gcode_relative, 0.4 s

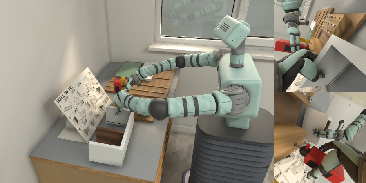R 687 -51 171, 91 24 -34, -26 96 -1, 73, tips 13 -3 105, 20 83 105, 6 83 105. L 647 67 94, 33 2 -94, -14 99 -3, 11, tips 2 -23 103, 19 -46 105, 5 -47 106. Base. Camera 255 1094 912, 22 -82 -52, -97 -25 -2

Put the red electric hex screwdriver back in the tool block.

T1 G91 G1 X-38.3 Y-10.7 Z14.5 A0.0 B0.0 C0.0 S74.2
T2 G91 G1 X-16.8 Y-1.8 Z12.6 A1.5 B-8.9 C-1.3 S0.0
